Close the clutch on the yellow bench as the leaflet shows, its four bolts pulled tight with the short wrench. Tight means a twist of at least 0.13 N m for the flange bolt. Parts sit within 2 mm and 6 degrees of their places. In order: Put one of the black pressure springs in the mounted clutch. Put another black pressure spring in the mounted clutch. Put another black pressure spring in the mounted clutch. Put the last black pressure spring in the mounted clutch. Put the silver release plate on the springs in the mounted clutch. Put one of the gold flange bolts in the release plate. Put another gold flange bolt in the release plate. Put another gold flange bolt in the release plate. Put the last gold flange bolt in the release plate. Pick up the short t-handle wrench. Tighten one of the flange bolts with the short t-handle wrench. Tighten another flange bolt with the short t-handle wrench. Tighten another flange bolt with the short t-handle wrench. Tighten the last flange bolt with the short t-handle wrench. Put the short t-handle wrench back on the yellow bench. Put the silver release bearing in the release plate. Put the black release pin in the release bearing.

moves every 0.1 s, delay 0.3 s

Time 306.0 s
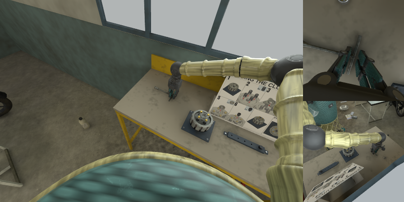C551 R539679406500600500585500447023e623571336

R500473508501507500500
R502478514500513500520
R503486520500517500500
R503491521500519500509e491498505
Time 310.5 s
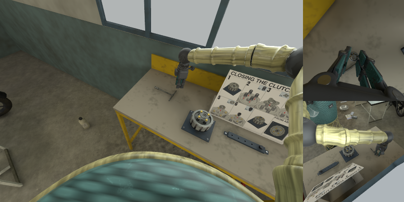C551 R550661414500600501506501400025e626560333

R513485451499496500500e531487470
R513485451499496500500e529488470
R513484451499495500500e529488468
R513484451499495500500e528491467
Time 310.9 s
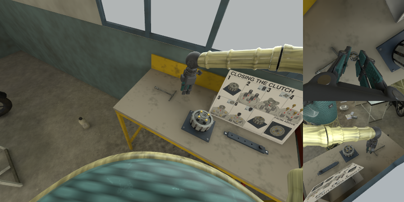C551 R556655393500600502512502401025e641553321

R513485451498496500500
R513485451498496500500
R513485451499496500500e526494463
R513486451499496500500e526500462
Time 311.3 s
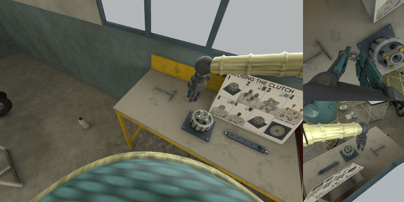C551 R562649374500600502518502402025e654548308

R512489454499496500500
R508501468499497500500
R503512485499498500500
R501514495
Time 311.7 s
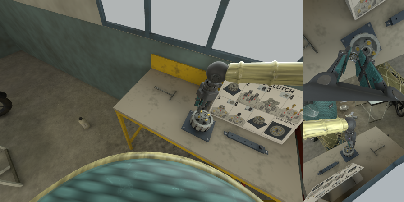C551 R569642351500600501525501403025e665546292

R500508499
hold
hold
hold
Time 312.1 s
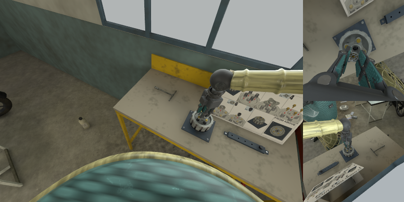C551 R571646344500600500527501404025e669547286

hold
hold
R505501500
R509503501500500499500
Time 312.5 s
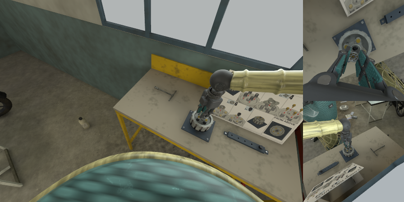C551 R571646344499600501527501404025e669547286

R508504501
R505504501
R502503501
hold
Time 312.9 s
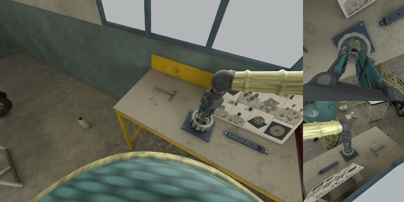C551 R573647345500600501527501404025e670548285

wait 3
R500501500
R500502500e502506499
R500503500e501505500
R500504499
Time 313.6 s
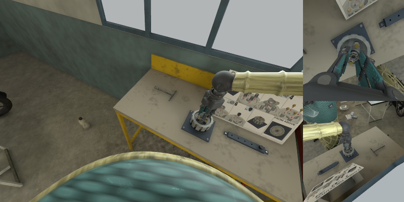C551 R574648345500600501527500404025e670548285

R499504500
R499505500
R499506500
R499507500
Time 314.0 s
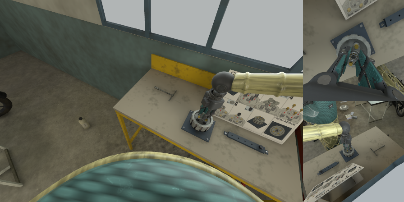C551 R574649345500600501527501404025e670550285

R499500500
hold
hold
hold
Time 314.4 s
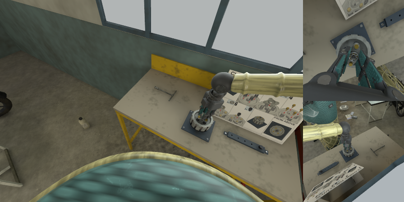C551 R575649345501600501527501404025e670550286

hold
hold
R499500500499500501510
R499500500499500501508
R499500500500500500500
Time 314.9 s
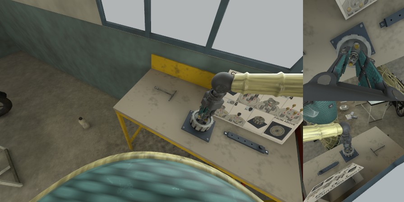C551 R574649345500600501527501404025e670549285

hold
R500497499
R500493499
R500493500500500500467
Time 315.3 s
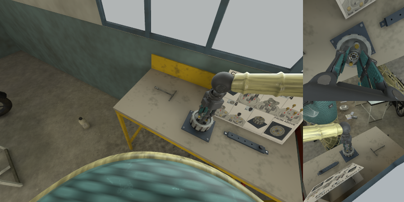C551 R574649345500600500527500404033e670549285

R499496500
hold
hold
R500501500
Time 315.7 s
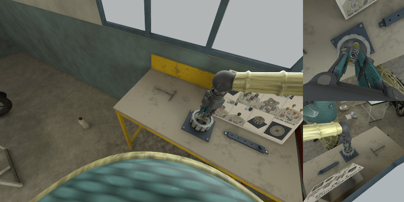C551 R574647345500600500527500404009e670548285

R500504500
R499507500
R499509500
R500511500
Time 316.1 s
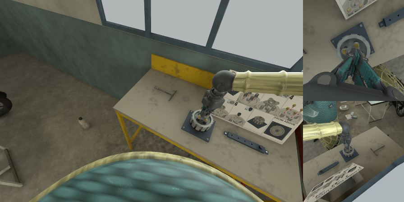C551 R574647345500600500527500404000e670548284

R500514500
R500515500
R500516500
R500518500e500511504
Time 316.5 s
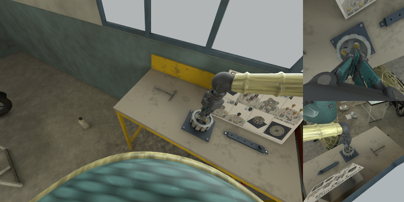C551 R575650345500600500527500404000e670549286

R500520500
R500521500
hold
hold
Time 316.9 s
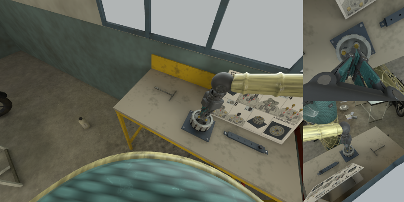C550 R575650346500600500527500404000e671549286

R500510500
R500497500
R500485500
R502477498500500500507e504493490
R519486489e514503473
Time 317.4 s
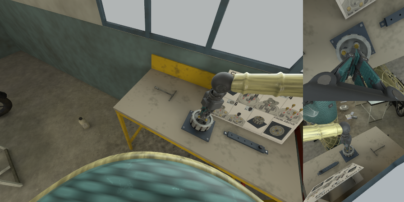C550 R575650346500600500527500404000e671550286

R538502481500500500510e522512456
R548509477e526518445
R549510477500500500504e524522443
R547510477e519522444
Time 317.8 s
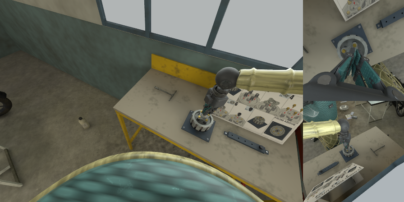C551 R578643343500600500527500404004e674548279

R546510477500500499505e516523442
R547509477500500499500e513526441
R548509477499500499505e510526442
R548510477e506527443
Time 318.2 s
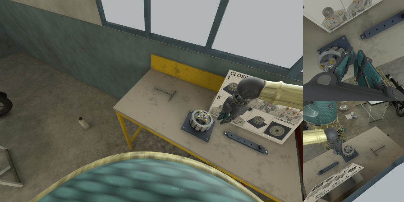C551 R599648334499600500527500404014e684557254

R547510477500500499504
R546509477
R547509477500500499505
R548510477499500499500
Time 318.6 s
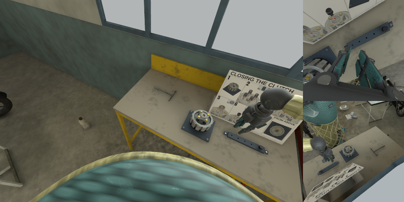C551 R620652325499600500527500404025e689569228

R545511479
R533516485
R519520492
R508516498
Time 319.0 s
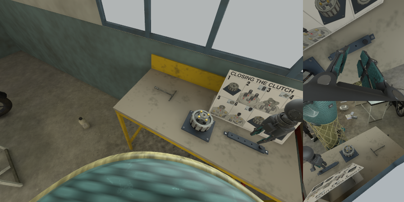C551 R641656315499600500527501404034e687582204

R502508499
R500502499
hold
hold
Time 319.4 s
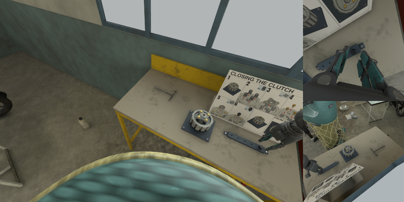C551 R651663311499600500527500404034e685586196

hold
hold
hold
R499499501
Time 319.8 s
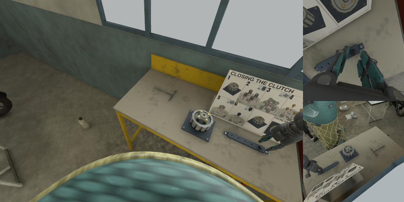C551 R652664310500600500527500404034e686586196

R499499501
hold
hold
R497511500500500500496
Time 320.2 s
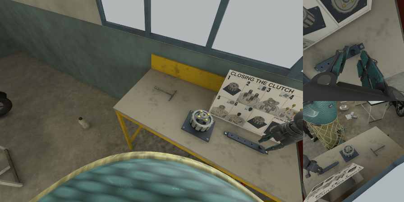C551 R652664311500600500527500404034e686586196

R496522500
R497521500
R499514499
R499507499
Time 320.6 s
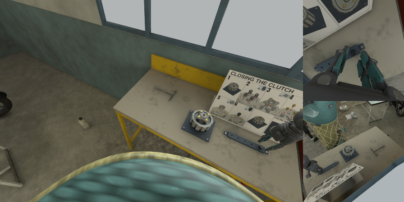C551 R651666311500600500527500404031e686586197

R499503500
R499501500
hold
R499500500500500500478
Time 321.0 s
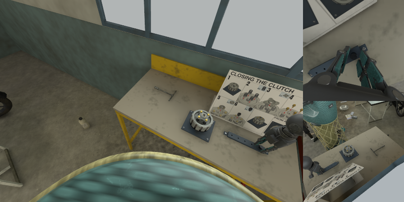C551 R651673310500600500527500404030e686585199

hold
hold
hold
hold
